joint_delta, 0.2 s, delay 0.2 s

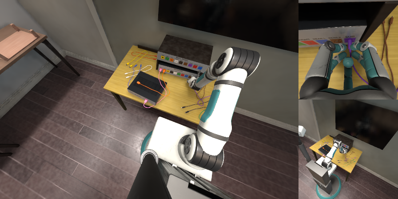R joints -3 53 110 7 -29 142, 705 25 813, 72 -1 -69, -57 -57 -58, 24, tips 0 -22 146, 21 -7 147, 12 11 143, 12 -17 93, -11 -5 142. Torso joints 714. Base. Camera -1 210 1637, 39 16 -91, 37 -93 0

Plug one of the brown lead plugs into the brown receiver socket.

R500500500499501500499t500501500i499500500m498502504r500500501l496500505 B500500500
